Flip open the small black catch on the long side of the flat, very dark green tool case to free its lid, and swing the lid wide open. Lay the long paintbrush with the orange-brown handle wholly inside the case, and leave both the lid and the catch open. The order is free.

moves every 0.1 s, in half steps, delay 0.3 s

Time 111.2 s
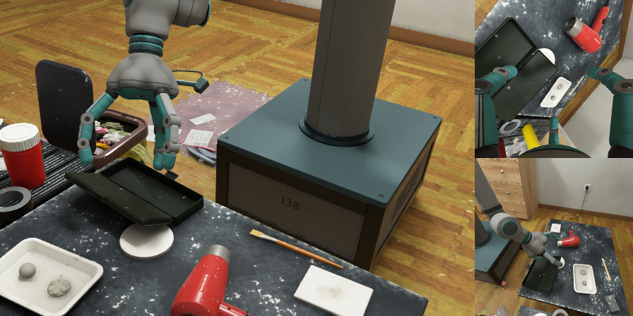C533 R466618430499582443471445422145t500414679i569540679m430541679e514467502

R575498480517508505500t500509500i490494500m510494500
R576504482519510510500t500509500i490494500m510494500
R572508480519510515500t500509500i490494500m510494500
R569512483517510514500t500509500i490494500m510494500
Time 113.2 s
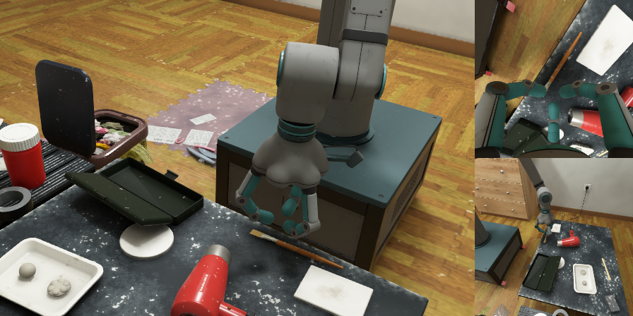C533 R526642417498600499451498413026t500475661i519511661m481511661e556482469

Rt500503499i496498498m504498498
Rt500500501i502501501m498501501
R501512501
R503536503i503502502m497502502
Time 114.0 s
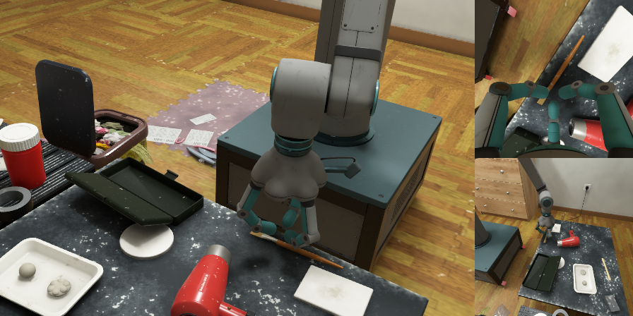C533 R526648417500600501451501413023t500478660i518511660m482511660e555487469

R500508500
R500502500
hold
hold
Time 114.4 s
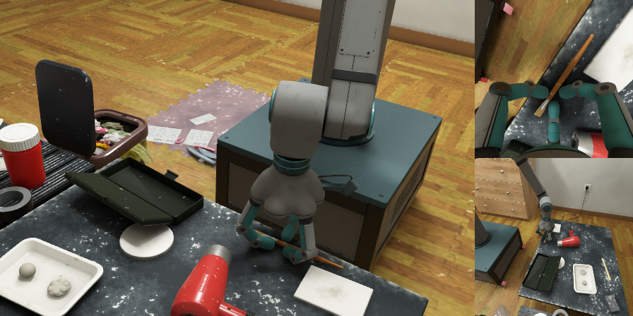C533 R526655417500600500451500413024t500478660i518511661m481511661e556496470

Rt500505500i496497500m504497500
hold
Rt500505500i496497500m504497500
Rt500504500i496498500m504498500
Rt500499500i496498500m504498500
Ri496497500m504497500
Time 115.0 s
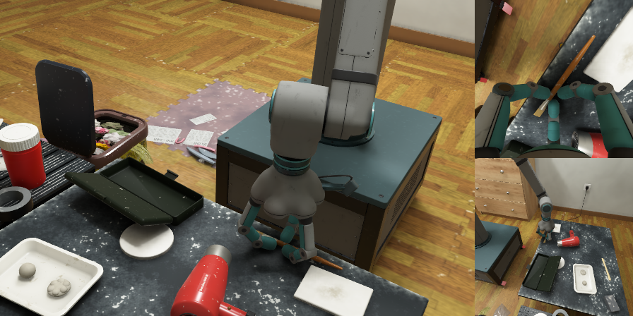C533 R526655417500600500451500413016t500482661i515509661m485509661e556496470

Ri496497500m504497500
Ri496497500m504497500
Ri495497500m505497500
Ri495497500m505497500
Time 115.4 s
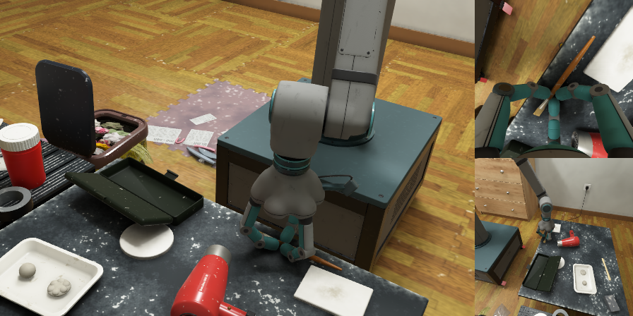C533 R526655417500600500451500413011t500481661i511507661m489507661e556496470

Rt500502499i498498498m502499498
Rt500504497i496498495m504498495
hold
Rt500505498i495497496m505497496
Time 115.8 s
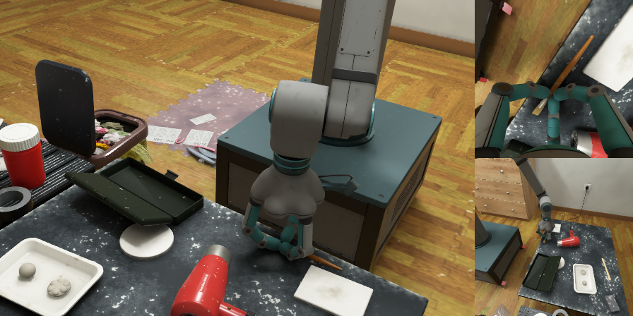C533 R526655417500600500451500413007t500480661i508505662m491505662e556496470

R500498500
R500490500
R500480500
R500468497
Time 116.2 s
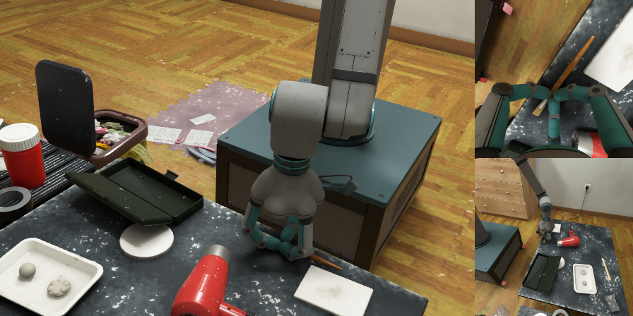C533 R527655417500600500451500413007t500482661i509506661m491506661e556496470

R500464500
R500460500
R500464500
R500472500
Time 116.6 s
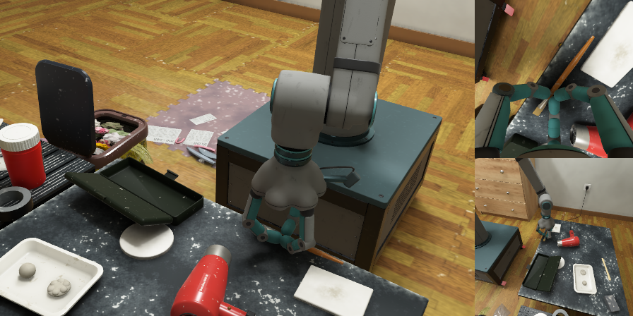C533 R527649417500600500451500413007t500482661i509506662m491506662e556489469

R499482501
R500492500
R500498500
hold
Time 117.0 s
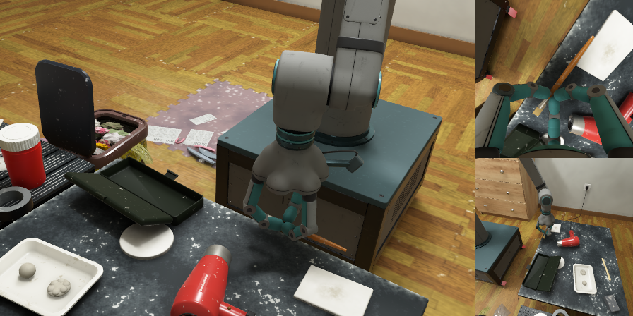C533 R526643417500600500451500413007t500482661i509506662m491506662e555483468

hold
R480490512500502500500
R458480523501502501500
R437478534501502504500
R420480542
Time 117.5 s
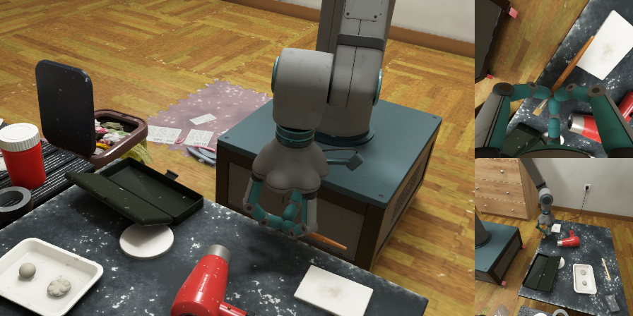C533 R526642417500600500451500413007t500482661i509506662m491506662e554482469

R414484548503500503500
R413488547504502504500
R412492548503502506500
R412494548503502506500
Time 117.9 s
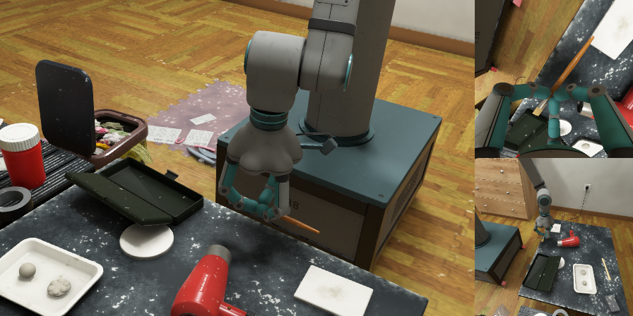C533 R513638424498600500450500413007t500482661i509506662m491506662e548477471

R412498548503502506500
R412502548503502506500
R412504548503502506500
R412506548503502506500
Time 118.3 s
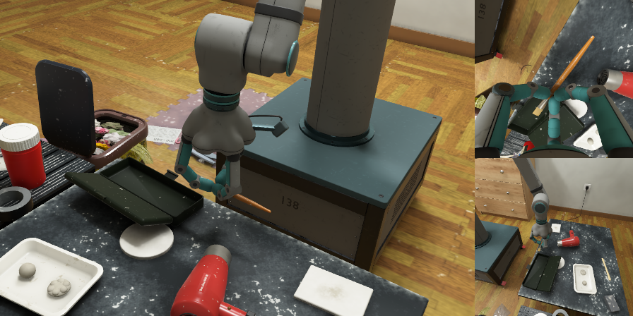C533 R491636437495600503449500414007t500482661i509506662m491506662e534476477

R413510547503502506500
R419516547503502506500
R431520536
R449520526501500504500
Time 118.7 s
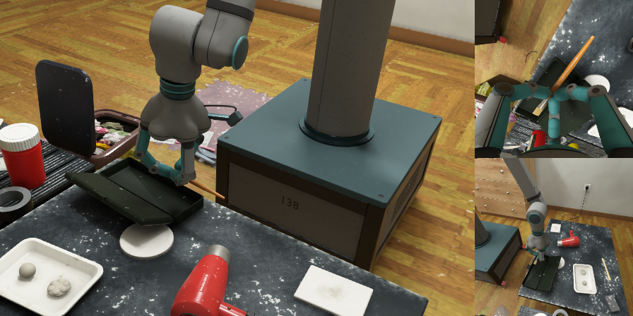C533 R471637447493600505448500415007t500482661i509506662m491506662e524480482

R473512513
hold
hold
hold
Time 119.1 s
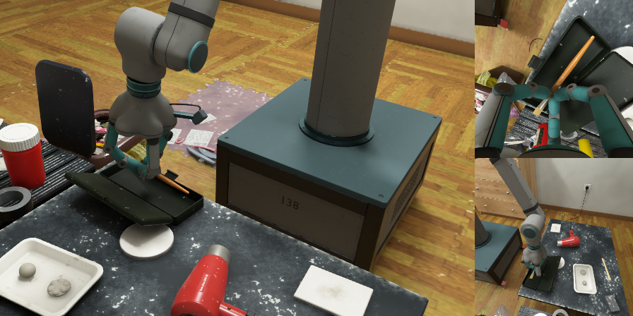C533 R457642455490599506447500415007t500482661i509506662m491506662e518486486

R501518499500502500500
R501536496
R504540499
R500532497
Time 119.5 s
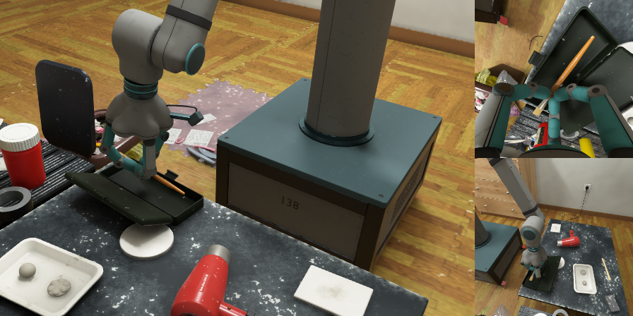C533 R457642455490599506447500415007t500482661i509506662m491506662e519488486

R500522500
R500510500
R499504499
R500502500500502500500
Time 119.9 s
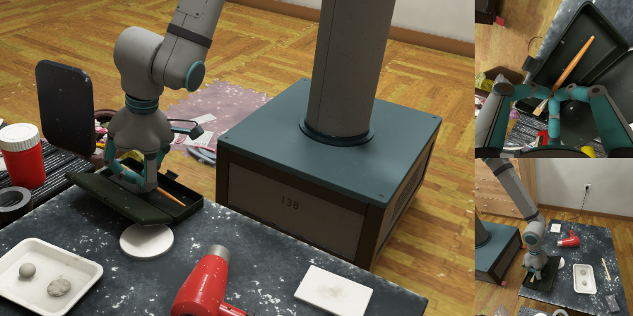C533 R457650454490599506447500416007t500482661i509506662m491506662e519496487

R501502501
hold
Ri496496496
R501500501t500499498i501500497m499500497
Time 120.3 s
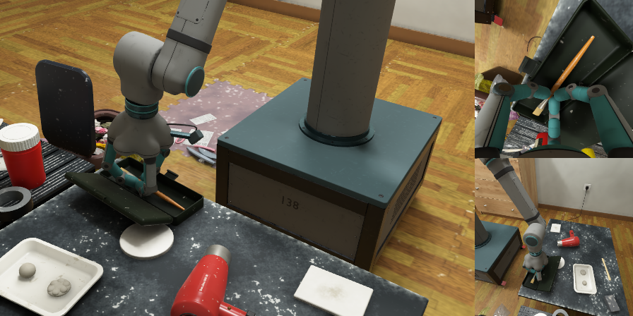C533 R457651454490599507446500416007t500482661i509506662m491506662e519497487

R501498501t500491501i512506499m488506499
R500494500t500486501i519510500m481510500
R499488499t500486501i518509501
R500482500i512507501m489506501
R500474500t500498499e503476503
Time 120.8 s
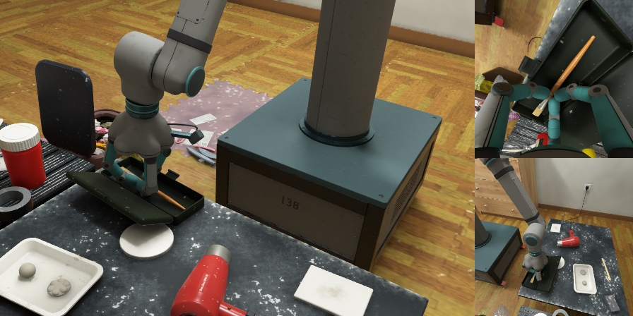C533 R457651454490599507446500416018t500477661i514509660m486509660e519496486

R500464500i502501500m498501500
R500452500501500501500
R504442504500500506500i499500500e498428493
R510436510500500511500e501412493
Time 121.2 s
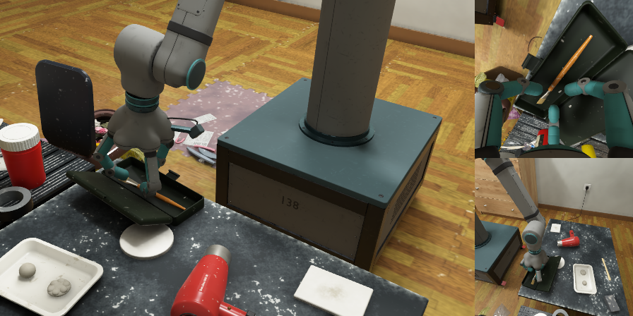C533 R457646454490599506446500416047t500467661i529517661m472516661e520490487

R513442515500500514500e510418501
R517452517502500516500e519438512
R520460517500498517500e527452526
R519462515499498518500e533464538
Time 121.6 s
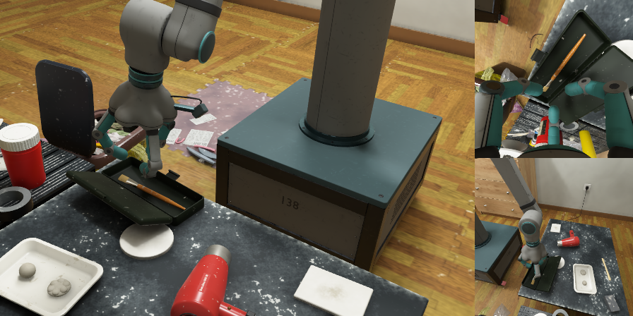C533 R458633456483598506446496416046t500467660i528517661m471516661e521472486

R521466518499500518500e537474545
R520466517499500518500e540480547
R521466518499500518500e543484547
R523466519499498521500e543484547
